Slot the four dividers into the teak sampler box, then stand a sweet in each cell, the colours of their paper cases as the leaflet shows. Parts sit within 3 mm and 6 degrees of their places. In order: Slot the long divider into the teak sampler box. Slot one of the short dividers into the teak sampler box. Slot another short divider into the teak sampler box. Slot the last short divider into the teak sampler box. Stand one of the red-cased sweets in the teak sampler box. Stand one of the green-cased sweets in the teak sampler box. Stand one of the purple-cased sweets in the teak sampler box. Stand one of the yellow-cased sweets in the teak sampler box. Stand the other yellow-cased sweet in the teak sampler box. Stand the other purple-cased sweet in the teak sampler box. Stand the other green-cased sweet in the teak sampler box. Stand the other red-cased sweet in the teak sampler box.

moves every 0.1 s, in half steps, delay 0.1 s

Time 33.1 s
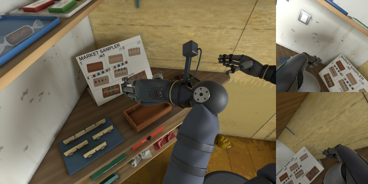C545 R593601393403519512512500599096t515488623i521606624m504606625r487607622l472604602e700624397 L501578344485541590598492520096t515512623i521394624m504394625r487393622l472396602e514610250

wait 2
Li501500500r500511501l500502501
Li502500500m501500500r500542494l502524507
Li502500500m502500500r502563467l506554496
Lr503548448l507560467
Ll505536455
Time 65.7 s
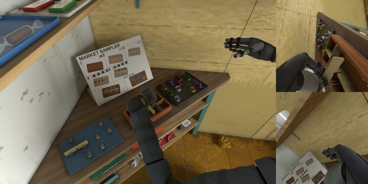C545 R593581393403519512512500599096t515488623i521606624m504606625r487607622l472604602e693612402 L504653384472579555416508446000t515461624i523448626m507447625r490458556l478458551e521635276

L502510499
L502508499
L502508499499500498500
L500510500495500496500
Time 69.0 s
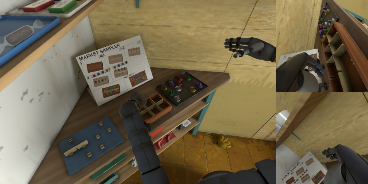C545 R593581393403519512512500599096t515488623i521606624m504606625r487607622l472604602e693612402 L489651374463583541435509424015t515468624i524437626m506438625r490460566l478461559e519631268

L429498451500462500500
L429498451500464500500
L429500451500464500500e502494476
L429500451500464500500
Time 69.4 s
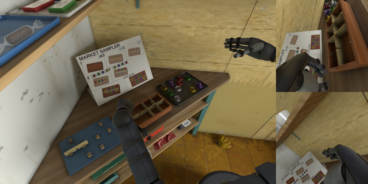C545 R593581393403519512512500599096t515488623i521606624m504606625r487607622l472604602e693612402 L473651363453583530459509409015t515468624i524437626m506438625r490460566l479461560e519628260

L428500452498464501500
L428500452498462501500
L429500451501462502500
L430500453500464500500
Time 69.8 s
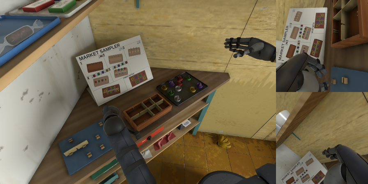C545 R593581393403519512512500599096t515488623i521606624m504606625r487607622l472604602e693612402 L457651352447583516485509402015t515468624i524437626m506438625r490460566l479461560e519627256

L428500452498464501500
L428500452498464501500
L428500452498462501500
L428500452501462502500
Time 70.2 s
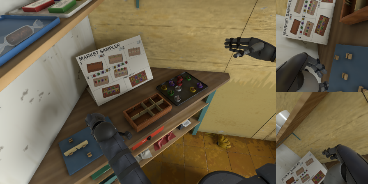C545 R593581393403519512512500599096t515488623i521606624m504606625r487607622l472604602e693612402 L441651341445583501512509401015t515468624i524437626m506438625r490460566l479461560e518625256

L430504453501464502500
L433514456498464501500
L438522459498464501500
L450526468498470501500
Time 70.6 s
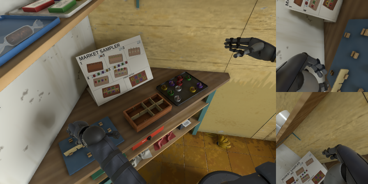C545 R593581393403519512512500599096t515488623i521606624m504606625r487607622l472604602e693612402 L426653330447583486538509408015t515468624i524437626m506438625r490460566l479461560e517625261

L464526477498478501500
L481516489
hold
L501498502501500502500
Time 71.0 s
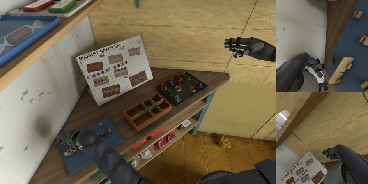C545 R593581393403519512512500599096t515488623i521606624m504606625r487607622l472604602e693612402 L418658324450583477553509416015t515468624i524437626m506438625r490460566l479461560e516626266

hold
hold
L502518499
L502534499
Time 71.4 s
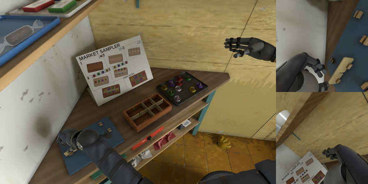C545 R593581393403519512512500599096t515488623i521606624m504606625r487607622l472604602e693612402 L418657324449583477553509416015t515468624i524437626m506438625r490460566l479461560e516626266

L502538499
L501530502
L501518502
hold
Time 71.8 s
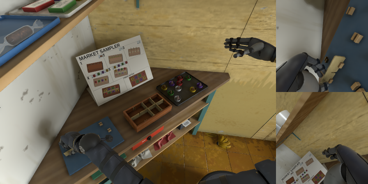C545 R593581393403519512512500599096t515488623i521606624m504606625r487607622l472604602e693612402 L418665325449583477553509416015t515468624i524437626m506438625r490460566l479461560e518629267

hold
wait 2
Lt500496500i500506500m500505500
hold
Lt500496500i500506499m500505500
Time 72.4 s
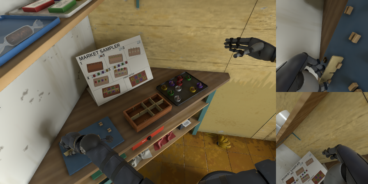C545 R593581393403519512512500599096t515488623i521606624m504606625r487607622l472604602e693612402 L418665325449583477553509416010t515466624i524441626m506441625r490460566l479461560e518629267

Lt500496500i500506499m500505500
Lt500496500i500505500m500505500
Lt500496500i500504500m500505500
Lt500499500i499501500m500501500
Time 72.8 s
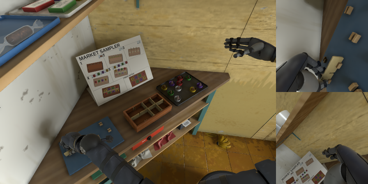C545 R593581393403519512512500599096t515488623i521606624m504606625r487607622l472604602e693612402 L418665325449583477553509416001t515462625i524446626m506447626r490460566l479461560e518629267

Lt501494498i499502499m500502499r500500499l500500499
Lt501490496i498504498m499503497r500500497l500500497
Lt501489496i499505498m499505497l501500497
Lt501489496i499506497m499506497r500500497
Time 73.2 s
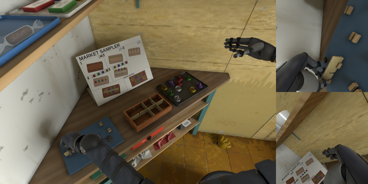C545 R593581393403519512512500599096t515488623i521606624m504606625r487607622l472604602e693612402 L418665324449583477553509416000t515461624i523447625m506447625r490460564l479461558e518629267

L502498499i499506498r500500497l501499497
L500494500
L500488500m500505498r500500497l500500498
L503474500r500500497l500500498
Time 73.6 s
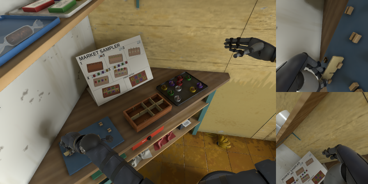C545 R593581393403519512512500599096t515488623i521606624m504606625r487607622l472604602e693612402 L418664324449583477553509416000t515461624i524447625m506447625r490460561l479460554e518628267

L505452504500504500500
L513442507500510500500
L523448513500516500500r499499498l500499499
L534460521500524500500
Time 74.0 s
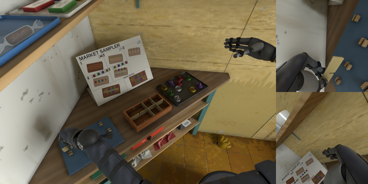C545 R593581393403519512512500599096t515488623i521606624m504606625r487607622l472604602e693612402 L420655326448583480549509413000t515461624i524447625m506447625r490460558l479460553e516625264

L544464527501532502500
L553470532501536502500r500498499l500499499
L558476536500536503500
L561486539501536502500e507504482
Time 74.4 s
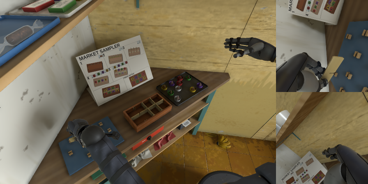C545 R593581393403519512512500599096t515488623i521606624m504606625r487607622l472604602e693612402 L430647332443582493527510404000t515461624i524447625m506447625r490458556l478459551e516623258

L562494541501538502500
L563500542500538500500
L565500541500536500500
L565500541501536502500
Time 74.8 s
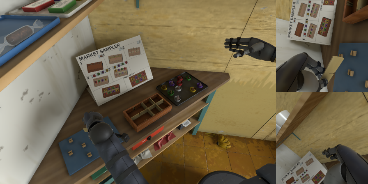C545 R593581393403519512512500599096t515488623i521606624m504606625r487607622l472604602e693612402 L443646342442581508500510401000t515461624i524447625m506447625r490457556l478458551e518623254

L565500541501538502500
L563502542501538502500
L563502542501538502500
L563500542500536500500
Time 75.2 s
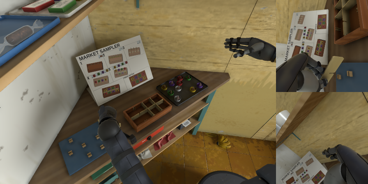C545 R593581393403519512512500599096t515488623i521606624m504606625r487607622l472604602e693612402 L457646351445580525472510405000t515461624i524447625m506447625r490457556l478458551e519625254

L563498542500536500500
L563500542501538502500
L563502542501538502500
L561502543501536502500
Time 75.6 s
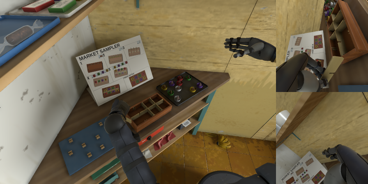C545 R593581393403519512512500599096t515488623i521606624m504606625r487607622l472604602e693612402 L472646361453579539447510416000t515461624i524447625m506447625r490457556l478458551e518627258

L560502542501536502500
L560506542501538502500
L559512540500536503500
L553518535498532501500
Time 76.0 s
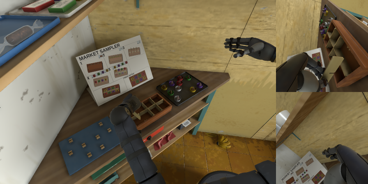C545 R593581393403519512512500599096t515488623i521606624m504606625r487607622l472604602e693612402 L485647371464578551426509434000t515461624i524447625m506447625r490457556l478458551e518629265

L541518527500526500500
L523514517500518500500
L511508507
Lt500490497i498506497
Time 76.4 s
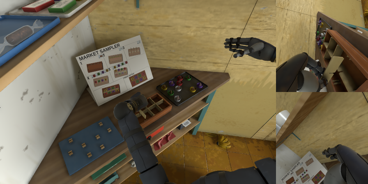C545 R593581393403519512512500599096t515488623i521606624m504606625r487607622l472604602e693612402 L493651376473578556416508447000t515461624i524447625m506447625r490457556l478458551e519632272

hold
L500498500
hold
L500500500
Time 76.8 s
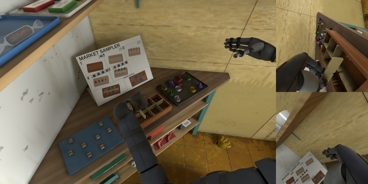C545 R593581393403519512512500599096t515488623i521606624m504606625r487607622l472604602e693612402 L493651376473578556416508447000t514461624i523448625m506447625r490457556l478458551e519632272

L501504502502496503500
L503508500504494505500
L503512500502496503500
L500512500502498503500
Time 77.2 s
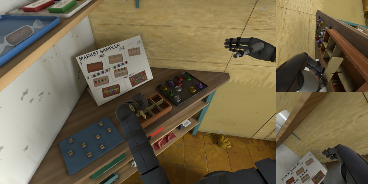C545 R593581393403519512512500599096t515488623i521606624m504606625r487607622l472604602e693612402 L493652376470577556417508445000t514461624i523448625m506447625r490457556l478458551e520633271

L502512499
L502512499
L502510499499500498500
L502508499498500497500
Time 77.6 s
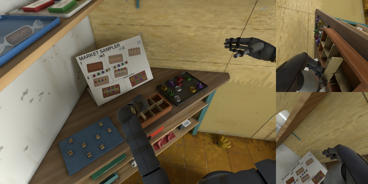C545 R593581393403519512512500599096t515488623i521606624m504606625r487607622l472604602e693612402 L493655376469576556417507444000t514461624i523448625m506447625r490457556l478458551e521634270

L501508502494500495500
L500512503491500495500
L498516504494500495500
L497524502495500496500
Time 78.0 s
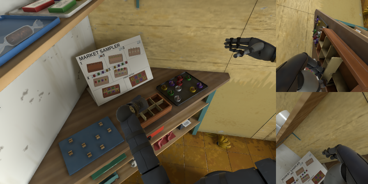C545 R593581393403519512512500599096t515488623i521606624m504606625r487607622l472604602e693612402 L493657376471580553418507444000t514461624i523448625m506447625r490457556l478458551e520634272

L498526501
L500524500i500505499m500506497
L500514500
L500506500
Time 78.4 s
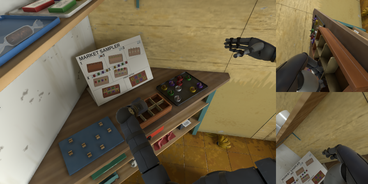C545 R593581393403519512512500599096t515488623i521606624m504606625r487607622l472604602e693612402 L493662377472581552418508444000t514461624i524448625m506447625r490457556l478458551e521635273

hold
hold
Lt501492498i499503499m499504498
Lt500497499i500501499m500502499
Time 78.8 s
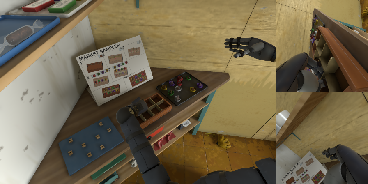C545 R593581393403519512512500599096t515488623i521606624m504606625r487607622l472604602e693612402 L493662377472581551418508444000t514461624i524448625m507447625r490457556l478458551e521635273

Lt500501500i500499500m500499500
Lt500502500i500498500m500498500
Lt500503500i500496500m500496500
Lt500504500i500495500m500496500
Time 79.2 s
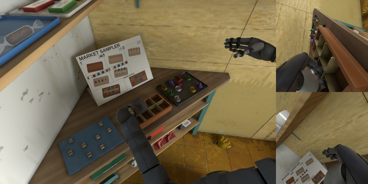C545 R593581393403519512512500599096t515488623i521606624m504606625r487607622l472604602e693612402 L493662377472581551418508444002t514463625i524447625m506445625r490457556l478458551e521635273

Lt500505500i501491500m500494500r500500503l500500503
Lt501502500i501491501r500501504l500501503
Li501492501r500502507l501502506
Li500494501l500501503
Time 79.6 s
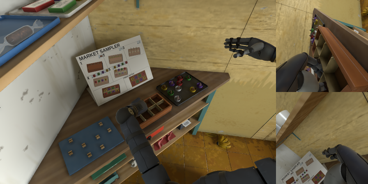C545 R593581393403519512512500599096t515488623i521606624m504606625r487607622l472604602e693612402 L492662377472581551418508444013t515468625i524439625m506439625r490458560l478459554e521635273

L504496499i500496500r500499503l500500503
L507476502499500498500r500500502l500500502
L509454508499496498500i501500500
L522450521498490497500i500502500
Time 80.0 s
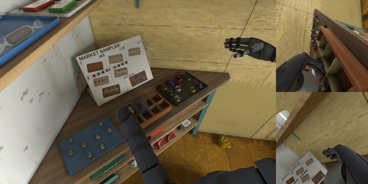C545 R593581393403519512512500599096t515488623i521606624m504606625r487607622l472604602e693612402 L493659377473582551418508443015t515467624i524435625m506439625r490459565l478460558e521635273

L538462536494484492500i500504500r500501501l501500501
L558474556493478488500
L571480569492472486500r500500501l500501501
L578488574491470485500
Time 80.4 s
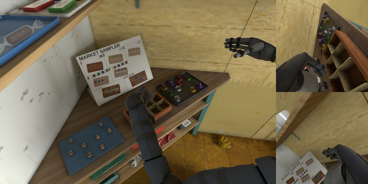C545 R593581393403519512512500599096t515488623i521606624m504606625r487607622l472604602e693612402 L503652386472586543427510432013t515467625i524438625m506439625r490460566l479460559e520634278

L580494574492470483500
L582498576492470483500
L579498576491470482500l501500500
L579498576489470483500
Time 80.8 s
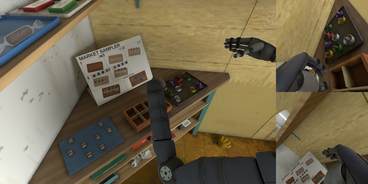C545 R593581393403519512512500599096t515488623i521606624m504606625r487607622l472604602e692612402 L520651402474592531446513417013t515467625i524439625m506439625r490460566l478461560e524636293

L579498576491470485500
L580498574491470485500
L579498573491470485500
L578500574491470485500
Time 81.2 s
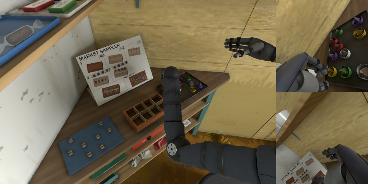C545 R593581393403519512512500599096t515488623i521606624m504606625r487607622l472604602e692612402 L537651418481596518467511406013t515467625i524439625m506439625r490460566l479461560e533637312

L575504574491470485500
L572514570492470486500
L566526563492472486500
L552534548493476488500
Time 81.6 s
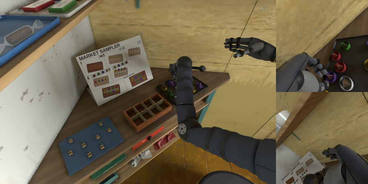C545 R593581393403519512512500599096t515488623i521606624m504606625r487607622l472604602e692612402 L553653433489599507490506401013t515467625i524439625m506439625r490460566l479461560e546634330

L536534533495482491500
L518522517
L506508505500498497500
L499500498
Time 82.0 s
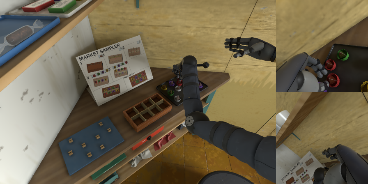C545 R593581393403519512512500599096t515488623i521606624m504606625r487607622l472604602e693612402 L560659439494600503501503400013t515467625i524439625m506439625r490460566l479461560e555633337

hold
hold
hold
L504504499501506502500
L507510499501514502500
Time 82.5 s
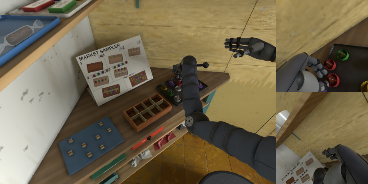C545 R593581393403519512512500599096t515488623i521606624m504606625r487607622l472604602e693612402 L560659439495600503501503400013t515467625i524439625m506439625r490460566l479461560e555633337

L509514498500516500500
L506516498500512500500
L504520499
L500520500500502500500
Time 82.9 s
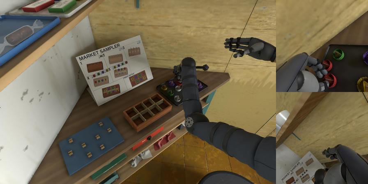C545 R593581393403519512512500599096t515488623i521606624m504606625r487607622l472604602e693612402 L562661439494600504491504400013t515467625i524439625m506439625r490460566l479461560e555634336

L500512500
hold
hold
hold
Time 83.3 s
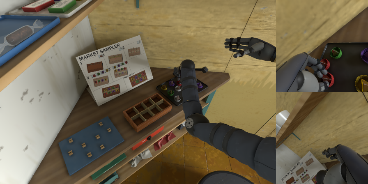C545 R593581393403519512512500599096t515488623i521606624m504606625r487607622l472604602e693612402 L562664439494600504490504401013t515467624i524439625m506439625r490460566l479461560e555635336

Lt500495500i500505500m500505500
hold
Lt500495500i500505500m500505500
Lt500495500i500505500m500506500
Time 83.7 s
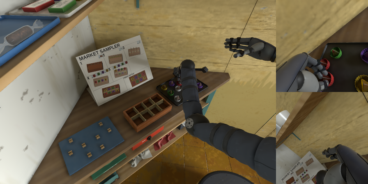C545 R593581393403519512512500599096t515488623i521606624m504606625r487607622l472604602e693612402 L562664439494600504490504401006t515464625i524442626m507442626r490460566l479461560e555635336

Lt500495500i500505500m500506500
Lt500498499i500502499m500502499
Lt500495498i499503499m499502498r500500498l500500498
Li499502499r500500497
Li499503499m500503499r500500497l500500497
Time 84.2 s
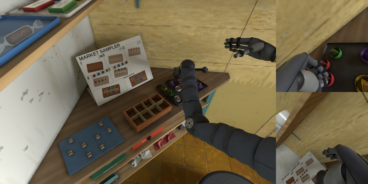C545 R593581393403519512512500599096t515488623i521606624m504606625r487607622l472604602e693612402 L562664439494600504490504401000t515460624i524447625m506447625r490460566l479461559e555635336

Lt500495499r500500497
L500492500
L500476500r500499498l500499499
L496460498500498500500
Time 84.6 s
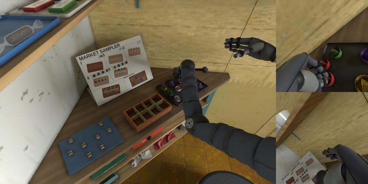C545 R593581393403519512512500599096t515488623i521606624m504606625r487607622l472604602e693612402 L562663439494600504490503401000t515460625i524447625m506447625r490460562l479461556e555634336

L487450487500494500500
L475446471500490500500
L460446452501484502500e458500472
L447452438501480502500
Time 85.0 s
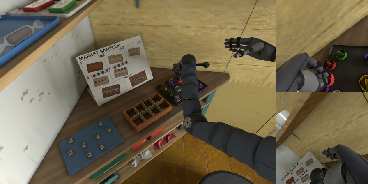C545 R593581393403519512512500599096t515488623i521606624m504606625r487607622l472604602e693612402 L559654436494600504494504400000t515459625i524447625m506447625r490459561l478460556e552633335

L435468426501478502500
L429484418501478502500
L427496415501478502500
L427498415501478502500
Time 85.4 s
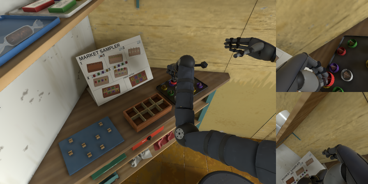C545 R593581393403519512512500599096t515488623i521606624m504606625r487607622l472604602e693612402 L546646421492600505510506401000t515459625i524447625m506447625r490459561l478460556e542636324

L427500415500478503500
L427500415500476503500
L427502415500476500500
L427502415501478502500
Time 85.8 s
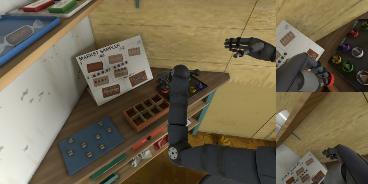C545 R593581393403519512512500599096t515488623i521606624m504606625r487607622l472604602e693612402 L530646402489599505527507404000t515459625i524447625m506447625r490459561l478460556e533640308

L427500415501478502500
L427500415500478503500
L428500417500478503500
L429502418501478502500
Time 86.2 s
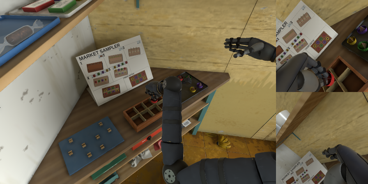C545 R593581393403519512512500599096t515488623i521606624m504606625r487607622l472604602e693612402 L514646384488599504542509410000t515459625i524447625m506447625r490459561l478460556e528641291

L432508421501478502500
L436516428501480502500
L450522442501484502500
L467520460498488501500
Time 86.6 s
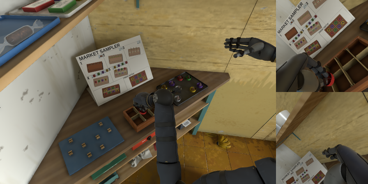C545 R593581393403519512512500599096t515488623i521606624m504606625r487607622l472604602e693612402 L499648367486599504556511418000t515459625i524447625m506447625r490459561l478460556e525640274

L484510482
hold
L500500500
hold
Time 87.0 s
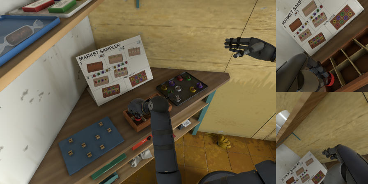C545 R593581393403519512512500599096t515488623i521606624m504606625r487607622l472604602e693612402 L495651362486599502560511421000t515459625i524447625m506447625r490459561l478460556e525640269

L502504499
L502516499495498496500
L501526502492496496500
L501530502493498498500
